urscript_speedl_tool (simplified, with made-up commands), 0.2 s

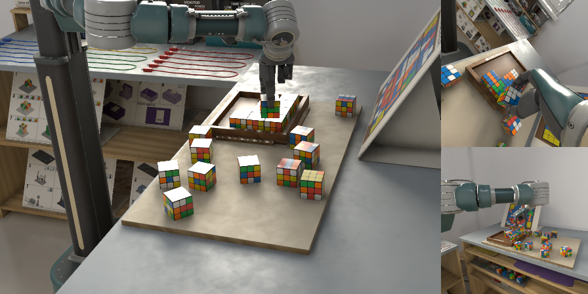R 77 538 1274, -1 100 -1, -1 1 100, 38, tips 15 20 124, 24 73 125, 6 73 126, -10 42 56, -22 42 51. Base. Camera 657, -3 46 89, 100 6 0

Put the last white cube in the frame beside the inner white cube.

speedl(in_tool([-0.010, 0.185, -0.007, 0.00, 0.00, -1.47]), a=5)
rq_move(195)
set_thumb([0.000, 0.000, 0.000])
set_index([0.000, 0.000, 0.000])
set_middle([0.000, 0.000, 0.000])
set_ring([0.000, 0.000, 0.000])
set_little([0.000, 0.000, 0.000])
set_base([0.000, 0.000, 0.00])
